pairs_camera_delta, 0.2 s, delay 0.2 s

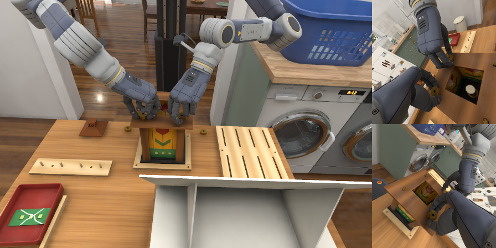R -123 -28 605, -6 74 67, 97 -10 20, 18, tips 14 30 124, 24 63 125, 6 64 125, -10 41 58, -21 40 53. L -12 -24 611, -5 74 67, 61 -51 61, 19, tips 16 -30 124, 23 -63 124, 6 -63 125, -9 -41 58, -21 -41 52. Base. Camera 577, 6 -74 -67

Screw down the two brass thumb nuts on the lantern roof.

R: position x=+0 y=-1 z=+1 rotation rx=-2.9 ry=+30.9 rz=+27.4 grip=-15 thumb thumb_x=+4 thumb_y=+20 thumb_z=-6 index index_x=-2 index_y=-9 index_z=-3 middle middle_x=+0 middle_y=-10 middle_z=-5 ring ring_x=-1 ring_y=+1 ring_z=-1 little little_x=+0 little_y=+2 little_z=-2 | L: position x=+0 y=+1 z=+0 rotation rx=-2.0 ry=+30.2 rz=+27.5 grip=-15 thumb thumb_x=-1 thumb_y=-20 thumb_z=-6 index index_x=-1 index_y=+8 index_z=-3 middle middle_x=+0 middle_y=+8 middle_z=-3 ring ring_x=-1 ring_y=-1 ring_z=-2 little little_x=+0 little_y=-1 little_z=-1 | base forward=+0 left=+0 turn_left=+0.0
